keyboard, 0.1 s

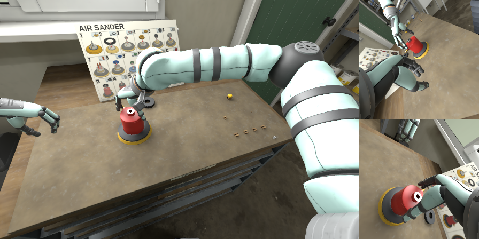R -127 356 339, 1 100 0, -90 1 44, 81, tips 12 -9 104, 20 86 105, 5 87 105. L -340 355 249, 0 100 0, -86 0 -51, 24, tips 13 -21 105, 20 -58 105, 6 -57 105. Base. Head -21 36. Camera 475, 6 74 67, 100 -8 0

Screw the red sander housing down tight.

R> d1 f2 q11 L> x1
